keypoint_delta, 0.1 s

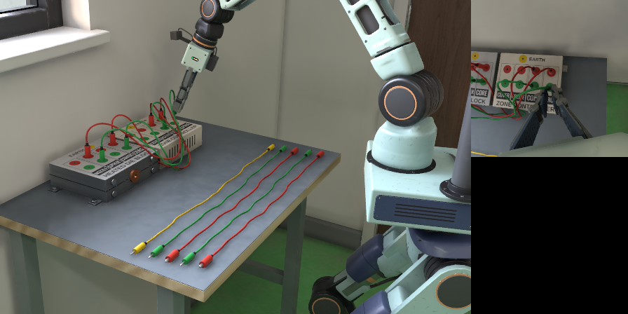R -137 521 1536, -36 93 7, 16 -1 99, 11. Base. Camera 640, 1 40 92, 100 -3 0

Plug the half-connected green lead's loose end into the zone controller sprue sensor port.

R500503500501499510498499490
